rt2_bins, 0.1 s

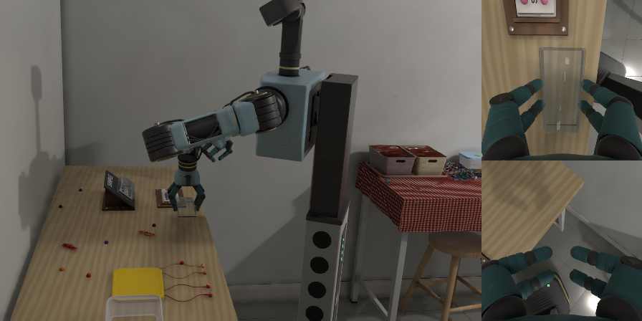R 411 -391 84, 38 -17 -91, -42 -91 0, 21, tips 19 -19 109, 19 18 109, -19 18 109, -19 -18 109. L 358 28 48, 5 -11 -99, -90 -44 0, 53, tips 19 35 131, 19 -35 131, -19 -35 131, -19 35 131. Base. Camera -306 1766 765, 26 -92 -29, -96 -28 6

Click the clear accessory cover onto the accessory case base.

0 128 128 128 128 128 128 207 128 128 128 128 128 128 128 128 128 128 128 128 142 111 128 128 128 128 167 128 128 128 128 128 128 128 128 128 128 128 128 128 128 128
